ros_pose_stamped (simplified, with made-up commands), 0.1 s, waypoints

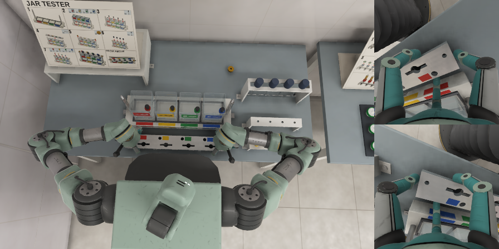R 297 -203 30, 0 -1 -100, 18 98 -1, 76, tips 0 -46 147, 39 22 147, -40 23 147. L 302 206 29, 0 0 -100, 0 100 0, 75, tips 0 46 147, 38 -22 147, -41 -23 147. Base. Camera 80 -44 1283, 24 0 -97, 3 -100 0
right_pose: {position: {x: 0.2971, y: -0.2030, z: 0.0298}, orientation: {x: -0.090, y: -0.996, z: 0.003, w: 0.000}}
right_gripper: {position: 0.0758}
right_thumb: {thumb_x: 0.0000, thumb_y: -0.0461, thumb_z: 0.1467}
right_index: {index_x: 0.0393, index_y: 0.0220, index_z: 0.1471}
right_middle: {middle_x: -0.0404, middle_y: 0.0232, middle_z: 0.1470}
left_pose: {position: {x: 0.3022, y: 0.2065, z: 0.0294}, orientation: {x: 0.002, y: 1.000, z: 0.000, w: 0.002}}
left_gripper: {position: 0.0753}
left_thumb: {thumb_x: 0.0000, thumb_y: 0.0456, thumb_z: 0.1466}
left_index: {index_x: 0.0384, index_y: -0.0219, index_z: 0.1467}
left_middle: {middle_x: -0.0409, middle_y: -0.0234, middle_z: 0.1471}
base: {forward: 0.0000, left: 0.0000, turn_left: 0.000}

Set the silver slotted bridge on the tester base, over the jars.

right_pose: {position: {x: 0.2970, y: -0.2030, z: 0.0308}, orientation: {x: -0.090, y: -0.996, z: -0.001, w: 0.003}}
right_gripper: {position: 0.0575}
right_thumb: {thumb_x: 0.0000, thumb_y: -0.0304, thumb_z: 0.1437}
right_index: {index_x: 0.0223, index_y: 0.0135, index_z: 0.1426}
right_middle: {middle_x: -0.0228, middle_y: 0.0131, middle_z: 0.1424}
left_pose: {position: {x: 0.3022, y: 0.2065, z: 0.0303}, orientation: {x: 0.005, y: 1.000, z: 0.000, w: -0.001}}
left_gripper: {position: 0.0477}
left_thumb: {thumb_x: 0.0000, thumb_y: 0.0314, thumb_z: 0.1441}
left_index: {index_x: 0.0224, index_y: -0.0134, index_z: 0.1427}
left_middle: {middle_x: -0.0223, middle_y: -0.0128, middle_z: 0.1425}
base: {forward: -0.0002, left: 0.0003, turn_left: 0.000}
